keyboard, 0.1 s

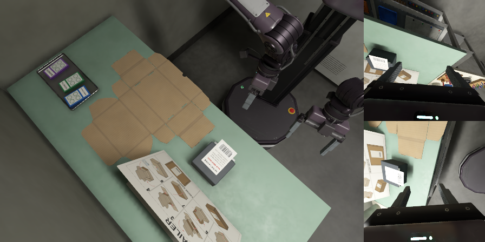R 245 720 343, -19 93 -33, 46 38 80, 70. L 419 723 187, -25 87 -43, 87 0 -49, 110. Base. Camera 902, 1 94 34, 100 -1 0

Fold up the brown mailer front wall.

B 3 -24 -1.4
